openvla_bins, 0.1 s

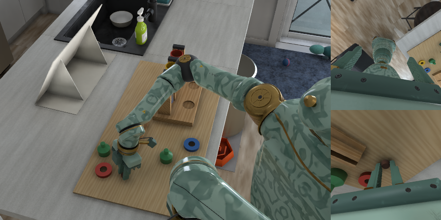R -143 217 1249, -17 76 63, 57 59 -57, 20. L 45 261 704, 0 70 71, -40 -66 64, 110. Base. Camera 1983, 0 -70 -71

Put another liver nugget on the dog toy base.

129 122 123 128 128 128 41 128 128 128 128 128 128 255 128 128 128
